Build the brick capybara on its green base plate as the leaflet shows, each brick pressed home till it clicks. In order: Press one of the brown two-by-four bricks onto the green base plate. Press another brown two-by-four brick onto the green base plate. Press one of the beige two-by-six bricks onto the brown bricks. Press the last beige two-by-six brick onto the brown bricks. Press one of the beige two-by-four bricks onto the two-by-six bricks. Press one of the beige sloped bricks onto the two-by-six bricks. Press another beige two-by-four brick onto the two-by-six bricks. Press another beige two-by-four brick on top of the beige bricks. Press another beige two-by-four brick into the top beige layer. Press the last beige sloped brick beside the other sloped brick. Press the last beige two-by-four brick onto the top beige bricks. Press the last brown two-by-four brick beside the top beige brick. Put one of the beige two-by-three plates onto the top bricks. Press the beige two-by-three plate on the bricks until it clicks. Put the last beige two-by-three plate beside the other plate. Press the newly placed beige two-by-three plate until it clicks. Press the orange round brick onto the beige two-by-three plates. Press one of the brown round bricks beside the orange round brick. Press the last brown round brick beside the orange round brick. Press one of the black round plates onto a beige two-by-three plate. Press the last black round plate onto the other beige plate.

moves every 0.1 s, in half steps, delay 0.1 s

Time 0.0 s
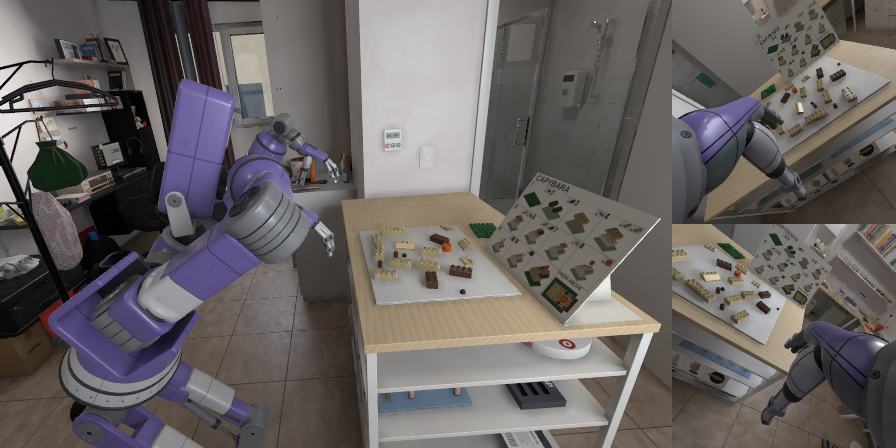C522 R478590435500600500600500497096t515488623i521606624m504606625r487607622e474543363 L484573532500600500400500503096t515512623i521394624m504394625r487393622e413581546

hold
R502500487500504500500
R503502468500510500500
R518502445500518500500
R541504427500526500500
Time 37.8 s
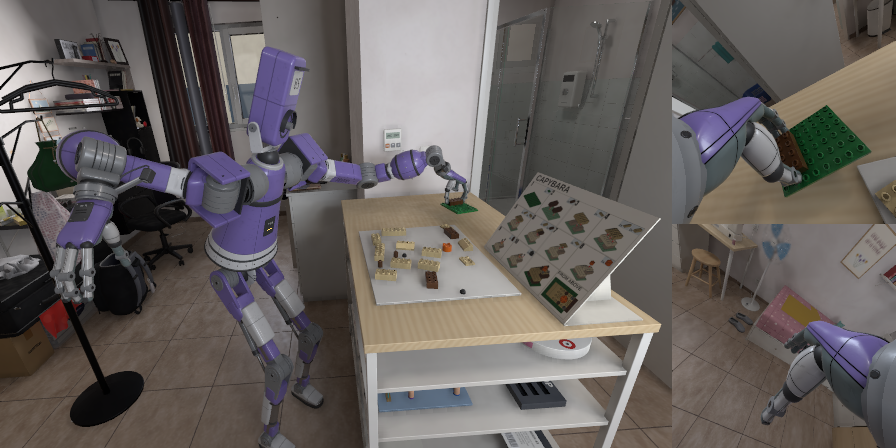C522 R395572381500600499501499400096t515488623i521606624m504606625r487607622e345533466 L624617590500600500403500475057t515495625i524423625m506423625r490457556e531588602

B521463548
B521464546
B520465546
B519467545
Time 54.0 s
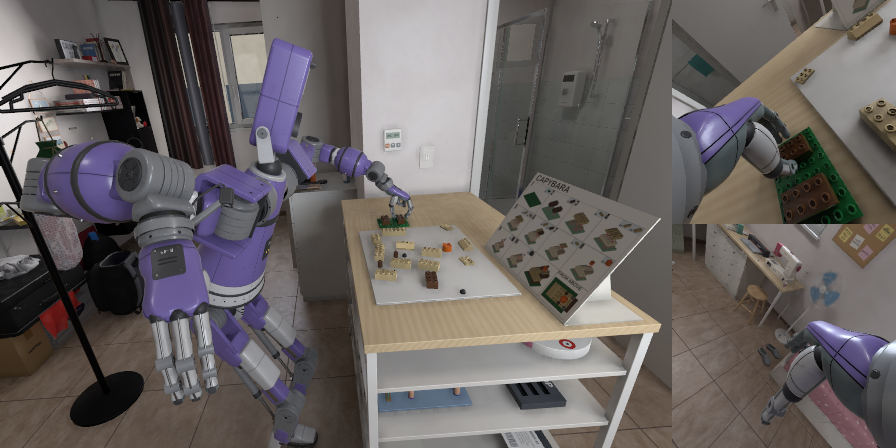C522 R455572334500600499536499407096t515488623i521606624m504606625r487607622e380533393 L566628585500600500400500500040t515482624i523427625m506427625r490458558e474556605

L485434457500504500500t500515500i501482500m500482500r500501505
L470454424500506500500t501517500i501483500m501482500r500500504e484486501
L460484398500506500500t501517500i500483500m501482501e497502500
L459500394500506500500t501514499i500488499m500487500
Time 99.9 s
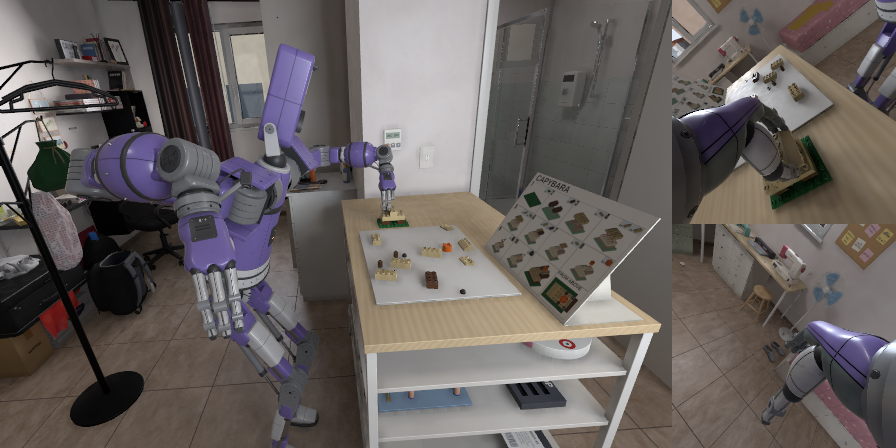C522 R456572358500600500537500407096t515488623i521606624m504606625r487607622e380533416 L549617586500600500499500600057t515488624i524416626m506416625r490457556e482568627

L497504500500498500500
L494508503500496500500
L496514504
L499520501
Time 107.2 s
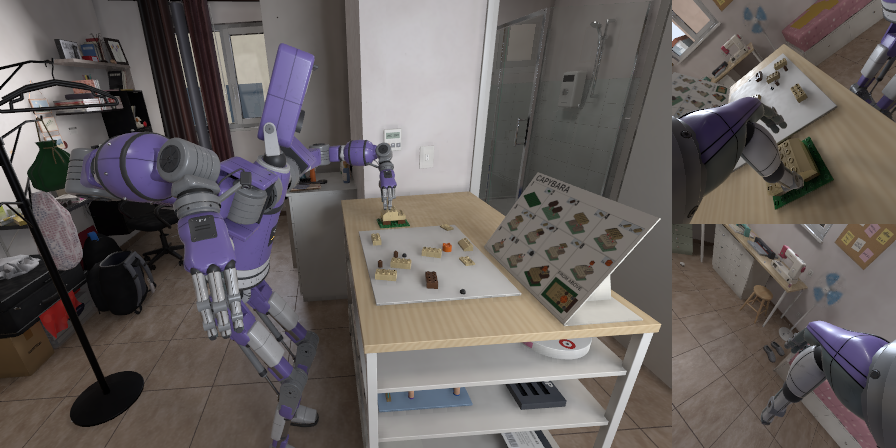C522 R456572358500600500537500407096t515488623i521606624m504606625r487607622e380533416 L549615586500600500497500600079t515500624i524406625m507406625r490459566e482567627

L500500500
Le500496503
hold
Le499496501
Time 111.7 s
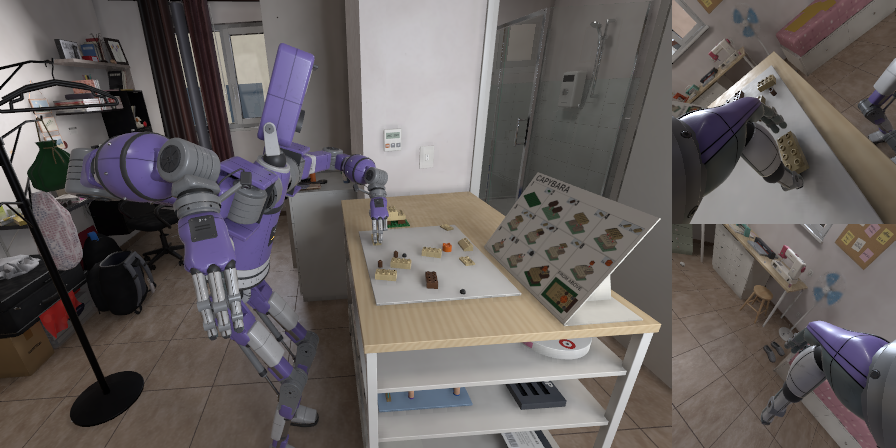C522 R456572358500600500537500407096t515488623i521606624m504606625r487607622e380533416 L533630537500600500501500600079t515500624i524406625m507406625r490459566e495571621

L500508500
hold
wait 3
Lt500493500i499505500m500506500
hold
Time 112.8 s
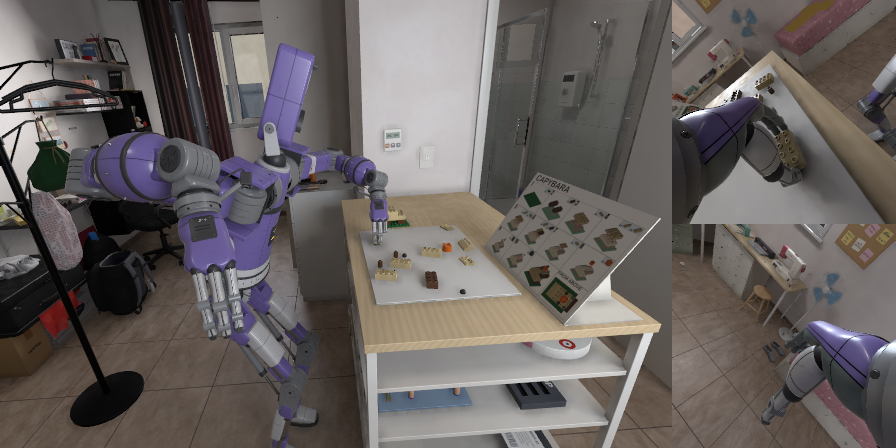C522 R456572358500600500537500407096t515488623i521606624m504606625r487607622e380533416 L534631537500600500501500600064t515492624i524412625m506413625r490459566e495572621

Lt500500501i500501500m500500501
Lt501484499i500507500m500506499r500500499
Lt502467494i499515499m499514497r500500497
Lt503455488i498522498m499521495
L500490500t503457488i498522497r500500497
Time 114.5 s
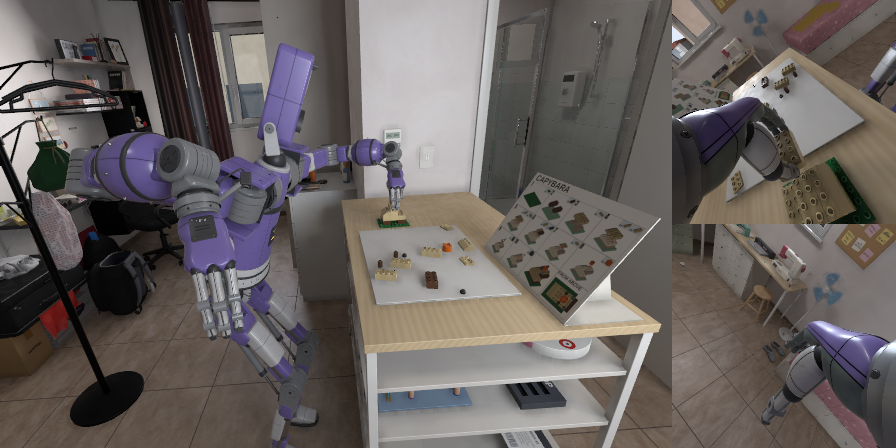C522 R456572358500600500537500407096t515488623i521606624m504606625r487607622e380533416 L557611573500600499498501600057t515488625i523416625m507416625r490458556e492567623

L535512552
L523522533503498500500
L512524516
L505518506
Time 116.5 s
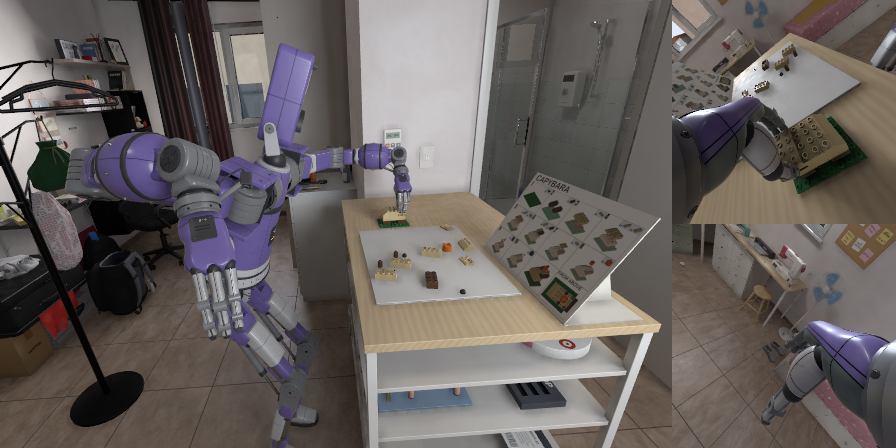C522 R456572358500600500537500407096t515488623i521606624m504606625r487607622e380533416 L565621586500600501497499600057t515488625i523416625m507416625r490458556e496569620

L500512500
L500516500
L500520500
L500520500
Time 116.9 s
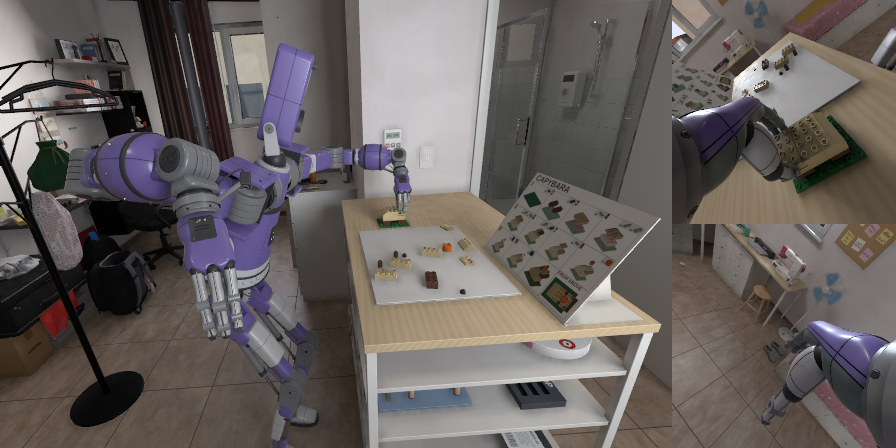C522 R456572358500600500537500407096t515488623i521606624m504606625r487607622e380533416 L565621586501600500497500600057t515488624i523416625m506416625r490457556e496569620

Lt504455487i499522497
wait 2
L499524501
L499530501
L500532500
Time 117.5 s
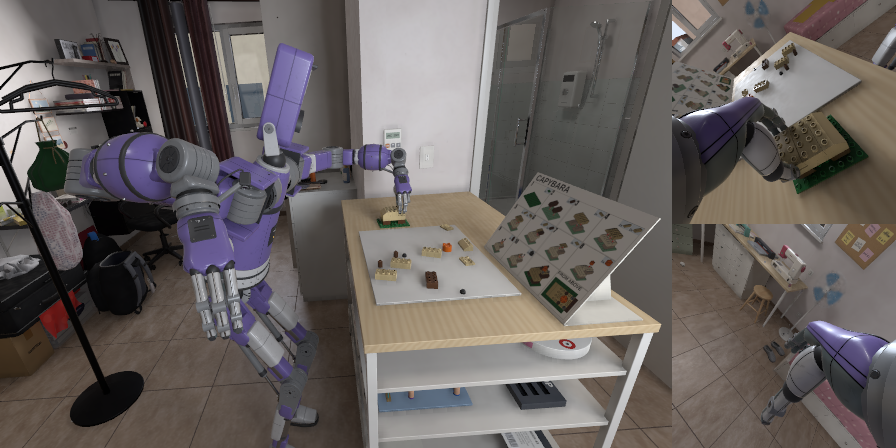C522 R456572358500600500537500407096t515488623i521606624m504606625r487607622e380533416 L565622586501600500497500600057t515489624i524417625m506417625r490457556e496570620

L499532501
L499532501500500503500
hold
L499524501
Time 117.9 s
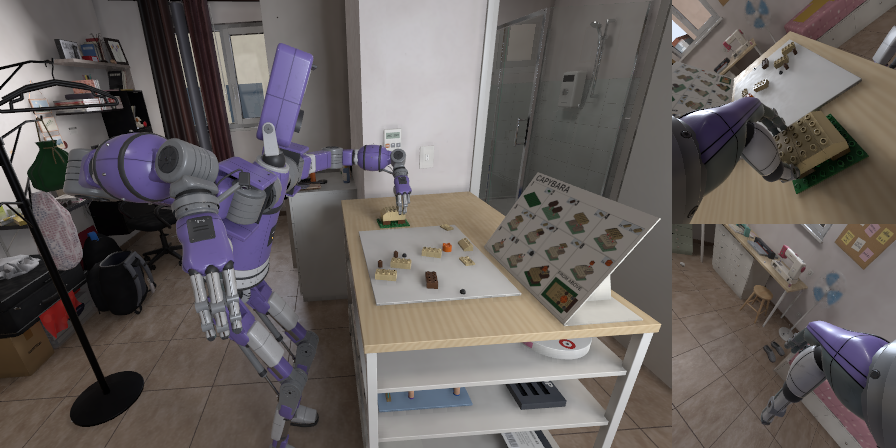C522 R456572358500600500537500407096t515488623i521606624m504606625r487607622e380533416 L565623586501600500496500600057t515489624i524417625m506417625r490457556e496570620

L499518501
L500516500
hold
L499516501
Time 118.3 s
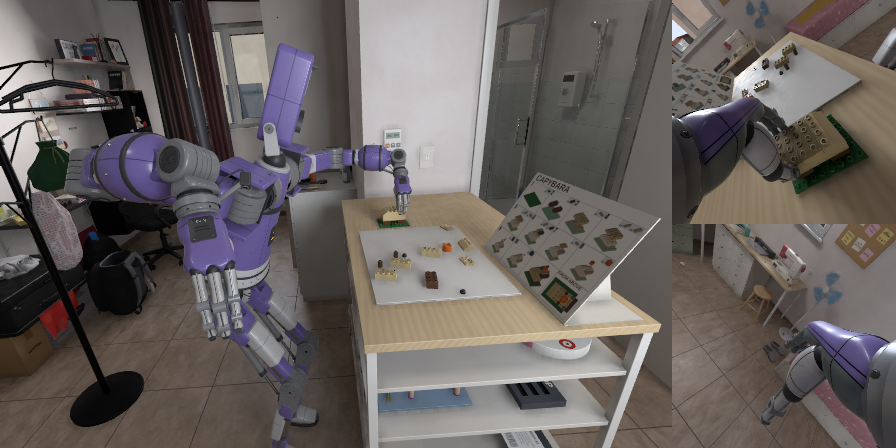C522 R456572358500600500537500407096t515488623i521606624m504606625r487607622e380533416 L565622586500600500496500600057t515489624i524417625m506417625r490457556e496570620

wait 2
L500508500t502476496i499511499m500511498
L499502501t499500500i500500501m500501500
L500502500t500501500i500499500m500499500
L500500500t500501500i500499500m500499500
Lt500501500i500498500m500498500
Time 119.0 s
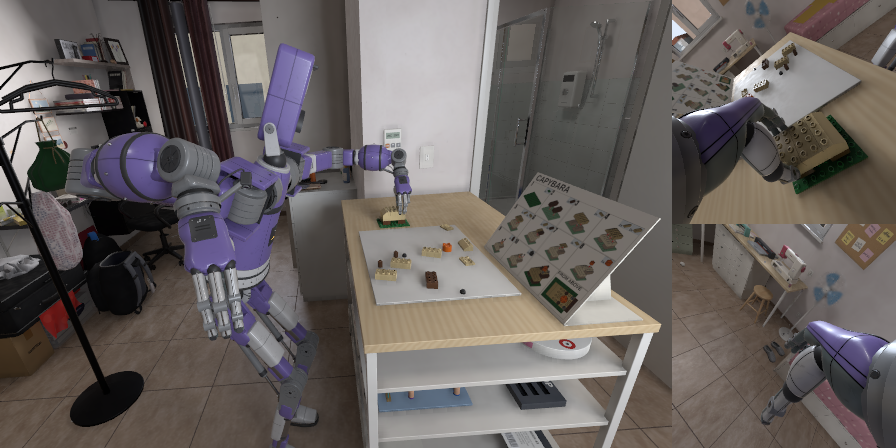C522 R456572358500600500537500407096t515488623i521606624m504606625r487607622e380533416 L565622586500600500496500600061t514491624i524415626m506415625r490457556e496570620

L501494501t500502500i500497500m500498500
L500476500t501509499i500492500m500491500r500502504
L499456496t501510500i500490500m500489501r500503506
L494442473500490500500t500506500i500494500m500492500r500502507
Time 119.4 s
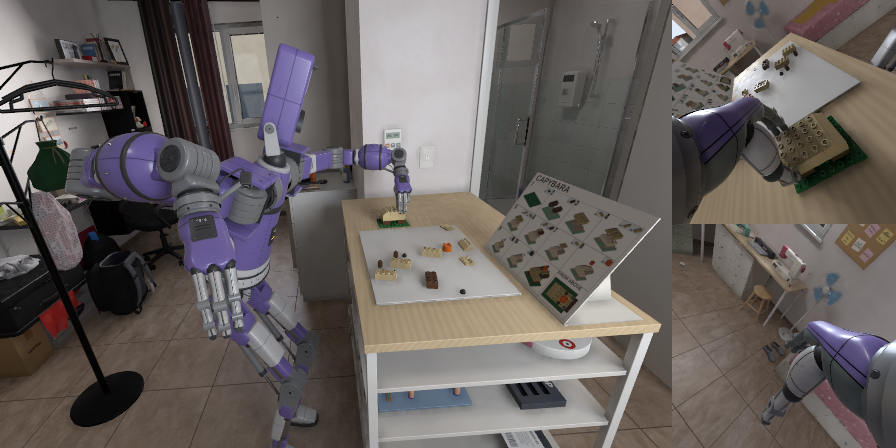C522 R456572358500600499537499407096t515488623i521606624m504606625r487607622e380533416 L565620586500600500496500600068t515495624i524411626m506412625r490457556e496569620

L489442444500480500500i500499500m500498500r500501506
L485466410500468500500t500499500i500502500m500502500e478484512
L479496380500458500500t500499500m500503500r500500503
L475510367500454500500m500502500
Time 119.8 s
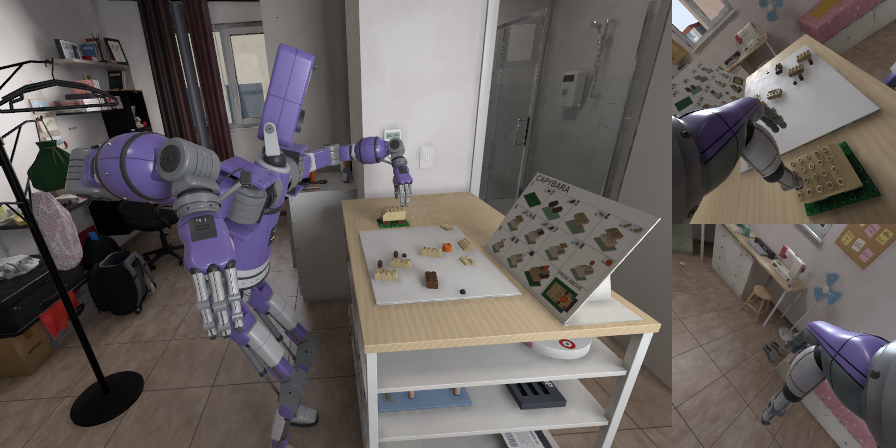C522 R456572358500600499537499407096t515488623i521606624m504606625r487607622e380533416 L563609575500600501482499598080t515501624i524406626m506405625r490460564e493566622

L474514363497452500500r500500501
L477514366497452500500
L477516363497452500500e554508467
L476514362499452499500e573508452
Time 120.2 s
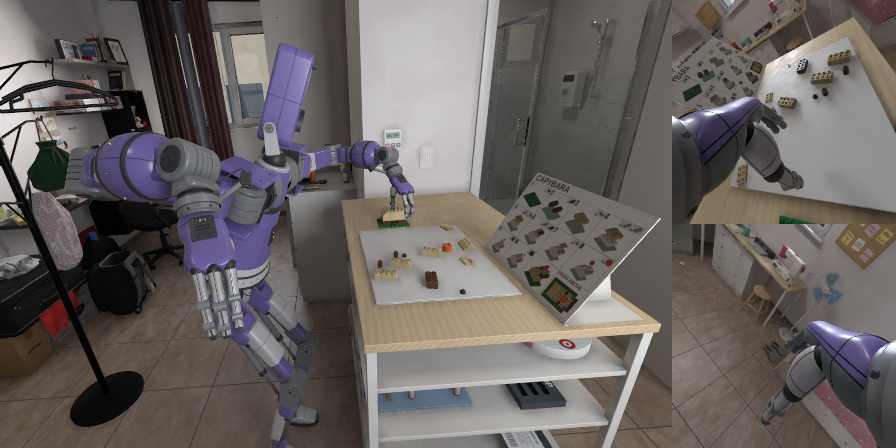C522 R456572358500600499537499407096t515488623i521606624m504606625r487607622e380533416 L558612547500600501450499586079t515500624i524407626m506406625r490460566e496567621

L477514366499454499500e586512434
L476514365499452499500
L478512368499452499500
L479512375499454499500
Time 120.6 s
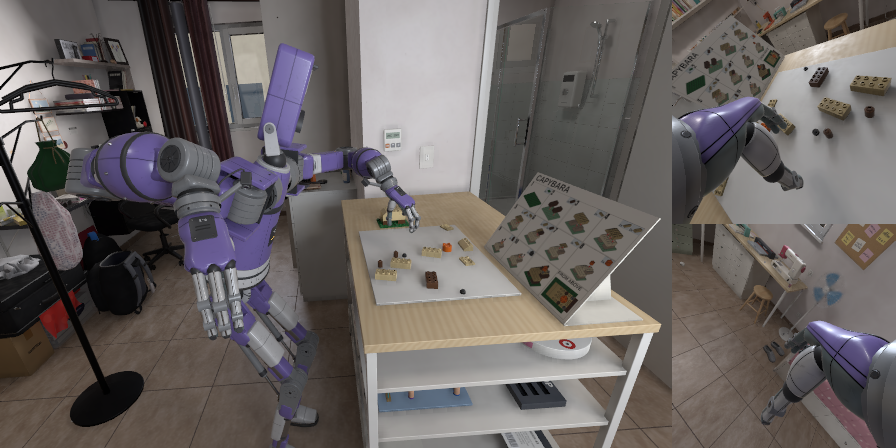C522 R456572358500600499537499407096t515488623i521606624m504606625r487607622e380533416 L553615518500600501423500564079t515500624i524407626m506406625r490460566e514570606

L480514390500460500500e573516373
L482518410500468500500e551514387
L488524434500476500500e530516415
L492528461500486500500
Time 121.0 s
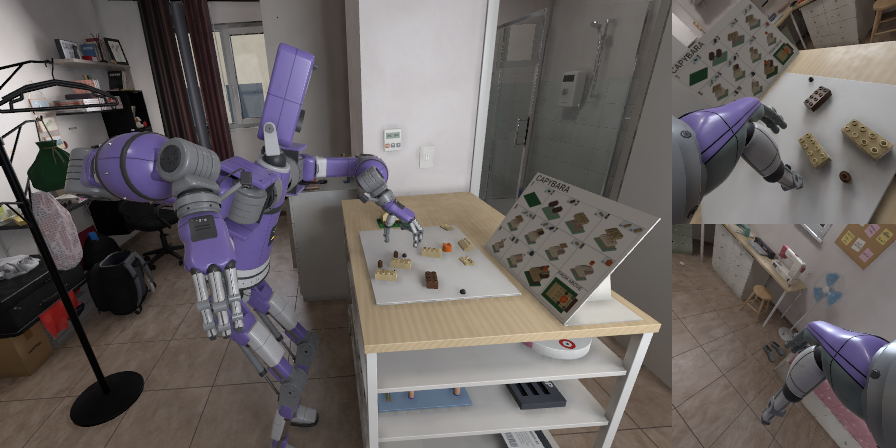C522 R456572358500600499537499407096t515488623i521606624m504606625r487607622e380532416 L549618494500600500408500538079t515500624i524407626m506406625r490460566e530574579

L496524484500494500500
L499516496
hold
hold
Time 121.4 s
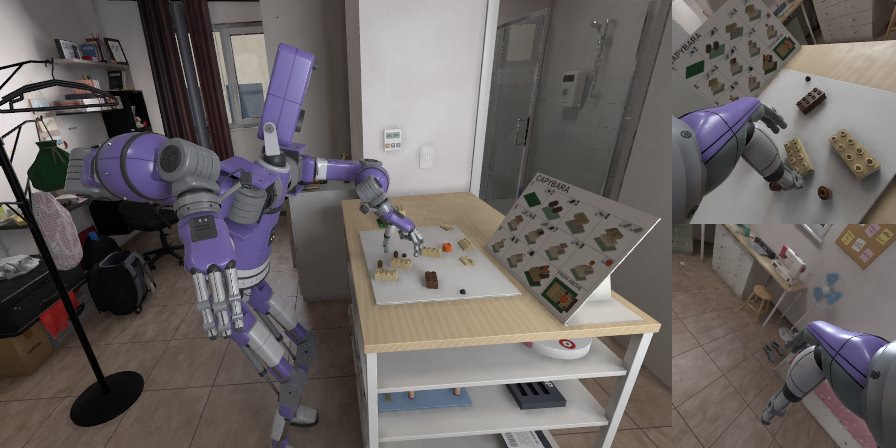C522 R456572358500600499537500407096t515488623i521606624m504606625r487607622e380533416 L547623489500600500405500532079t515500624i524407626m506406625r490460566e532577572

hold
L500514500
L500528500
L500534500
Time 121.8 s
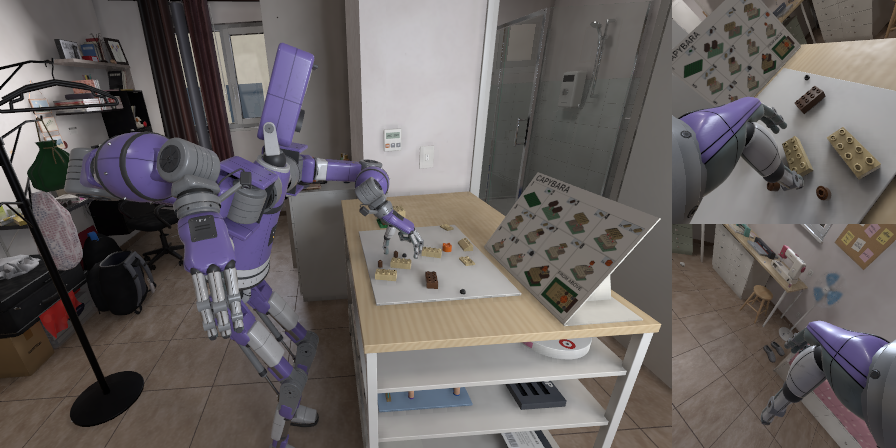C522 R456572358500600500537500407096t515488623i521606624m504606625r487607622e380533416 L547625489500600500405500532079t515500624i524407626m506406625r490460566e532578572

L500532500
L500524500
L499518501
hold
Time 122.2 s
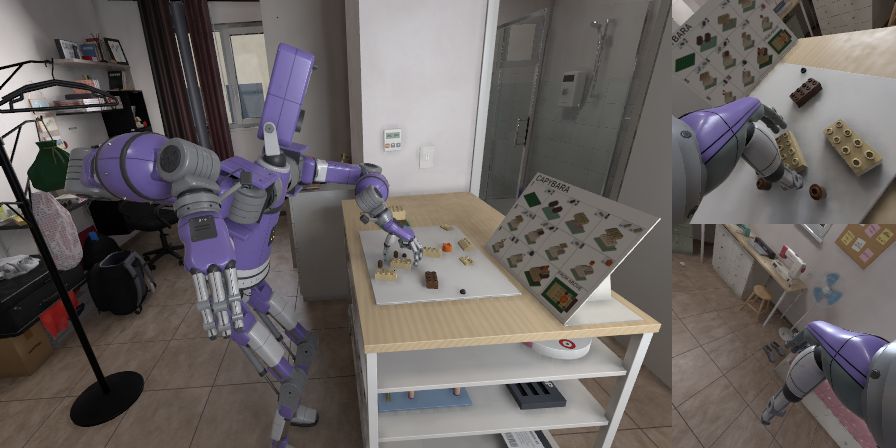C522 R456572358500600500537500407096t515488623i521606624m504606625r487607622e380533416 L548630489500600500405500532079t515500624i524407626m506406625r490460566e531581572

hold
L501500499499500499500
hold
hold
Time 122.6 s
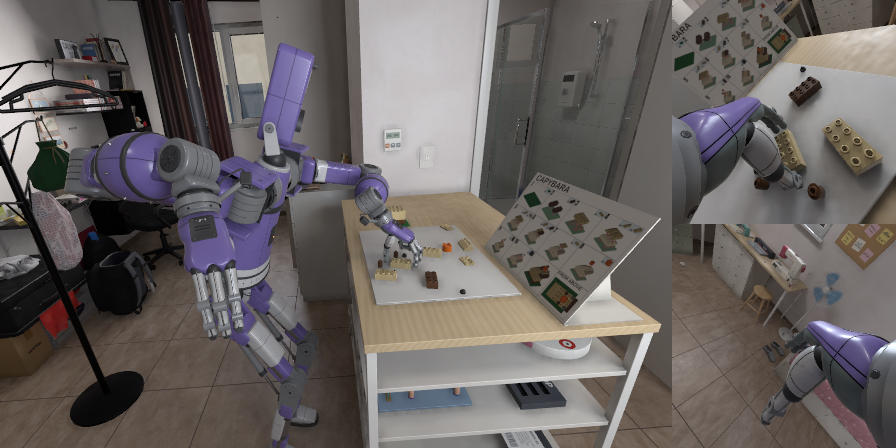C522 R456572358500600500537500407096t515488623i521606624m504606625r487607622e380533416 L548631488500600500405500532079t515500624i524407626m506406625r490460566e531582572

hold
Lt500494500i500504500m500505500
hold
Lt500494500i500504500m500505500
Lt500494500i500504500m500505500
Lt500495500i500504500m500505500
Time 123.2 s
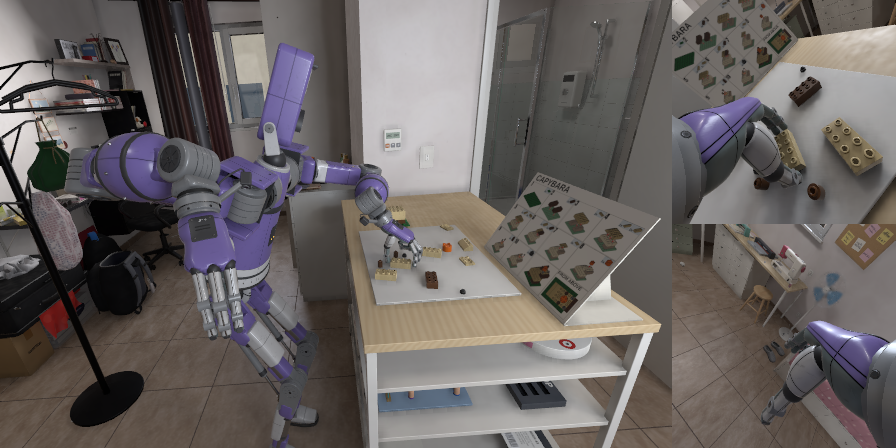C522 R456572358500600500537500407096t515488623i521606624m504606625r487607622e380533416 L548631488500600500405500532069t515495624i524411626m506411625r490460566e531582573

Lt500495500i500504500m500505500
Lt500500501i500504500m500501500
Li500504500
Lt500493500i500502500m500503500
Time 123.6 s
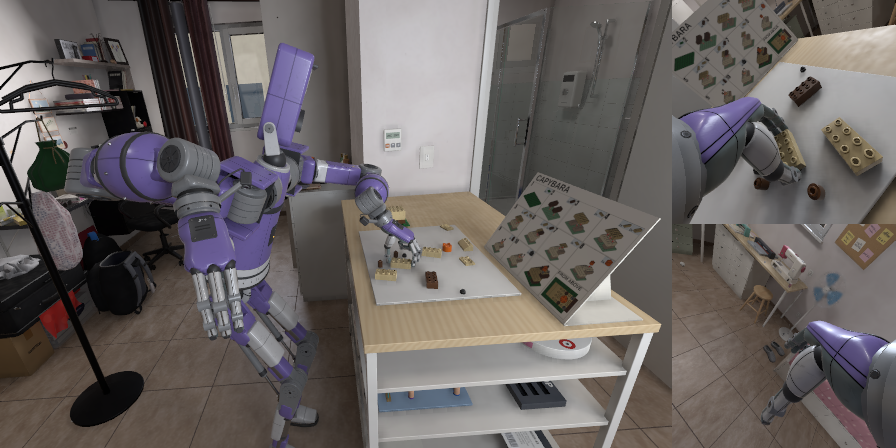C522 R456572358500600500537500407096t515488623i521606624m504606625r487607622e380533416 L548631488500600500405500532062t515492625i524415626m506415625r490460566e531582573

Lt502474496i499509499m500511498r500500498
Lt503459491i498517498m500519496r500500497
Lt503457488i498522497m499522494
L500488500t503457488i498524497m499524494r500500497
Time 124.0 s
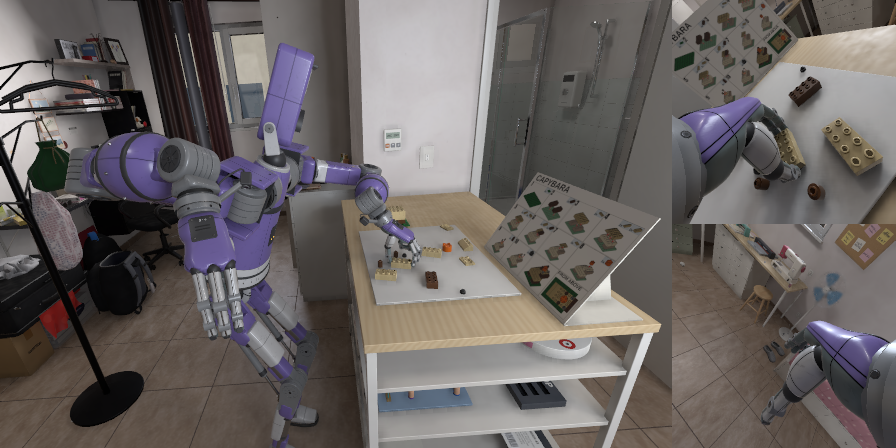C522 R456572358500600500537500407096t515488623i521606624m504606625r487607622e380533416 L548631489500600500405500532057t515488625i523416625m507416625r490460564e531582573

L500470500t503457487r500500497
L501450513i499524496e504466510
L506436536501496501500r500500497
L511438568501492501500
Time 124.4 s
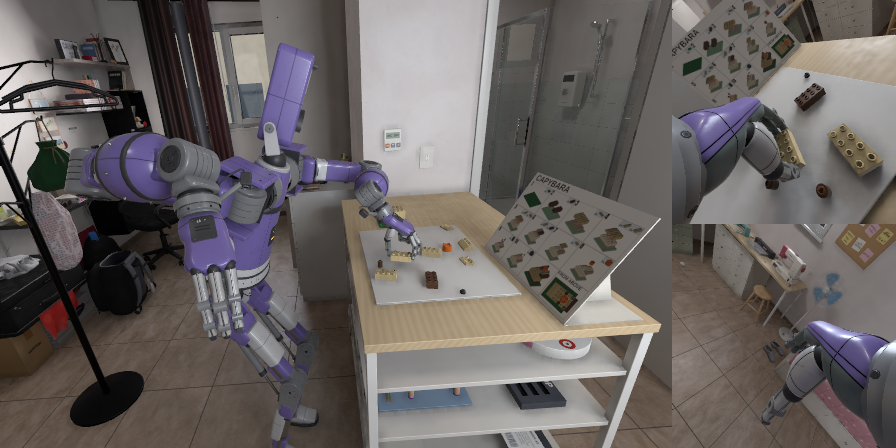C522 R456572358500600500537500407096t515488623i521606624m504606625r487607622e380533416 L548624490500600500405501532057t515488625i524416625m506416625r490460561e531579573

L516460600500490500500
L521476623500488500500r500499498e449478610
L522482624500488500500e438478607
L522480624501486501500e430478601
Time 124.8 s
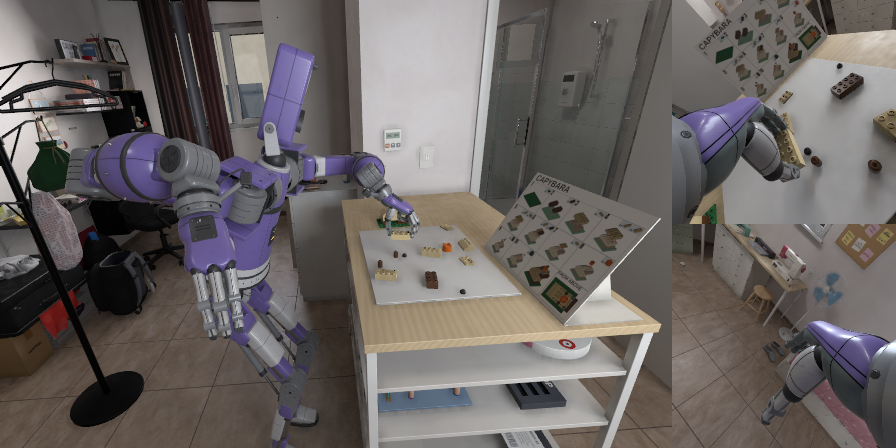C522 R456572358500600500537500407096t515488623i521606624m504606625r487607622e380533416 L552615513500600500403500524057t515488625i524417625m506416625r490459558e525573591

L521482623501486501500r500499499e421480595
L521482623500488500500e413480586
L522482624500488500500
L522482627500486500500
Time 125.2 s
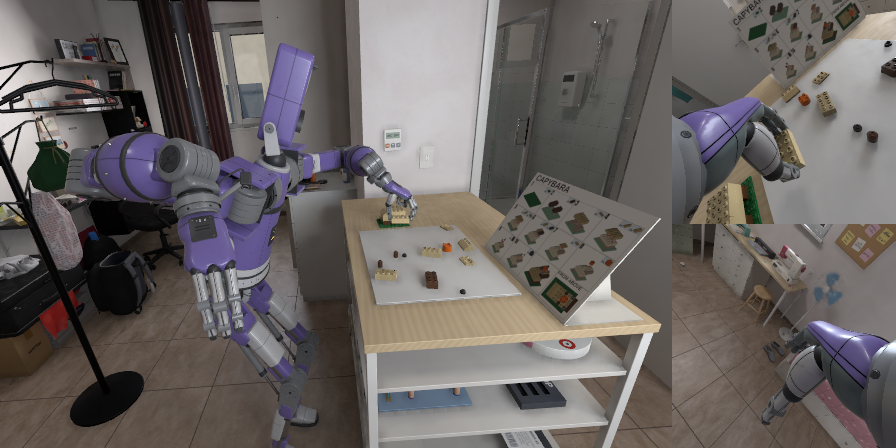C522 R456572358500600500537500407096t515488623i521606624m504606625r487607622e380533416 L556611539500600500401500515057t515488625i524417625m506416625r490458557e508568612

L521484625501486501500
L522484627501486501500
L521486625500486500500
L519490618501488499500
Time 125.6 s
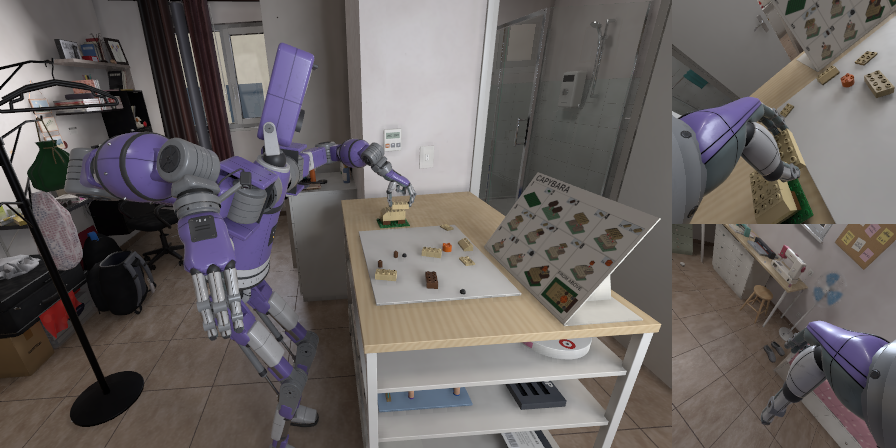C522 R456572358500600500537500407096t515488623i521606624m504606625r487607622e380533416 L561608566499600500400499505057t515488625i524417625m506416625r490458557e489565624

L517496607501490499500
L514512583500490500500
L511534556
L504542531
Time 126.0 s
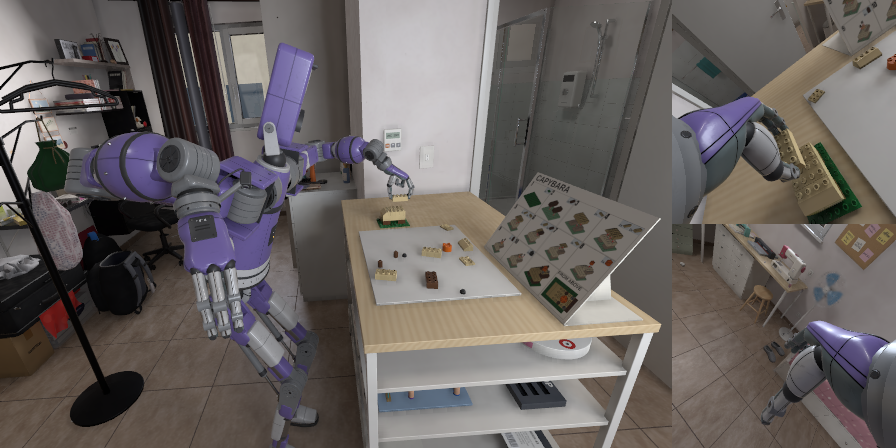C522 R456572358500600500537500407096t515488623i521606624m504606625r487607622e380533416 L565609587500600500400500497057t515488625i524417625m506416625r490458557e478563628

L502536511501498499500
L500522503
hold
L500502500
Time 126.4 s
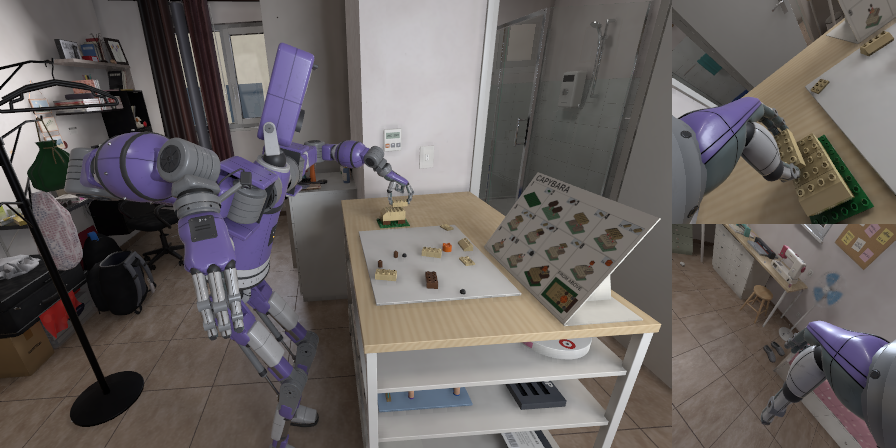C522 R456572358500600500537500407096t515488623i521606624m504606625r487607622e380533416 L565615590500600500400500496057t515489625i524417625m506416625r490458557e476563629

hold
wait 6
L500504500
L500506500t505456487r500499499
L500506500
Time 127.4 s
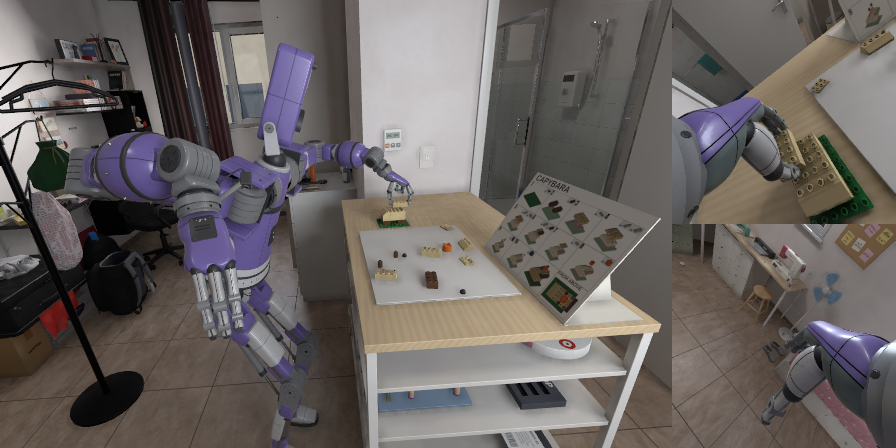C522 R456572358500600500537500407096t515488623i521606624m504606625r487607622e380533416 L565616590500600500400500496057t515489625i524417625m506416625r490458557e476563629

L500506500
L500508500
L500512500
L500518500499500501500
